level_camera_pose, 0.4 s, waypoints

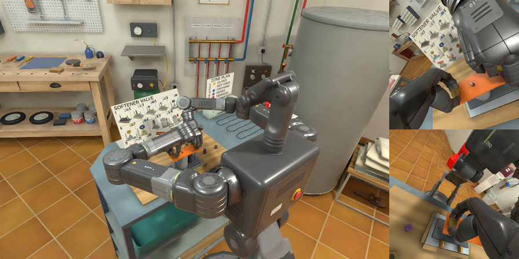R 30 772 981, 0 100 0, 48 0 -88, 17, tips 14 31 123, 23 63 125, 6 64 124, -10 40 63, -21 40 56. L -77 772 896, 0 100 -1, 66 -1 -75, 17, tips 16 -31 123, 23 -64 125, 5 -63 124, -9 -40 63, -21 -40 57. Base. Camera 908, 2 57 82, 100 -3 0
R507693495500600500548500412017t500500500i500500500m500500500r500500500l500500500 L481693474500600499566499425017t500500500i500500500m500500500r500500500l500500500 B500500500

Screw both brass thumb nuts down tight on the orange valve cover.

R508693495500600500479500402001t506534485i497482494m500483493r500501495l500501497 L481693474500600499492499400001t503467485i498518494m500516493r500500496l500500497
